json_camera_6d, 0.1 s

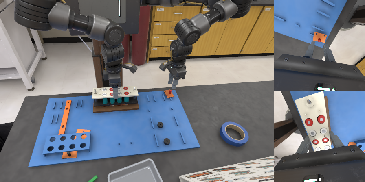R -101 -2 815, -4 73 69, 15 68 -71, 66. L 181 -35 889, -4 73 68, -29 -67 69, 31. Base. Camera 662, 5 -72 -69
{"right": {"position": [-0.101, -0.002, 0.815], "rotation": [0.989, -0.076, 0.131, 0.147, 0.684, -0.715], "gripper": 0.066}, "left": {"position": [0.181, -0.035, 0.889], "rotation": [-0.956, 0.168, -0.241, -0.291, -0.665, 0.688], "gripper": 0.031}, "base": [0.000, 0.000, 0.000]}

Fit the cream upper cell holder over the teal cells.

{"right": {"position": [-0.102, -0.001, 0.816], "rotation": [0.989, -0.062, 0.132, 0.139, 0.681, -0.719], "gripper": 0.078}, "left": {"position": [0.181, -0.035, 0.889], "rotation": [-0.956, 0.168, -0.242, -0.291, -0.665, 0.688], "gripper": 0.031}, "base": [0.000, 0.000, 0.000]}
